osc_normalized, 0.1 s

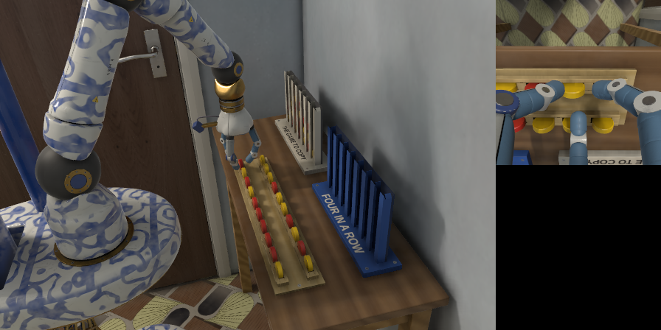R 403 223 823, 1 0 -100, 50 87 0, 32, tips 0 -24 147, 21 12 147, -21 12 147. Base. Camera 287 -728 1425, 12 83 -54, 98 -20 -9

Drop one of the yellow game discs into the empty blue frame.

[0.006, -0.008, -0.023, 0.000, 0.000, 0.000, 0.54, 0.000, 0.000, 0.000, 0.000, 0.000, 0.000, 0.000, 0.000, 0.000, 0.000, 0.000, 0.000]
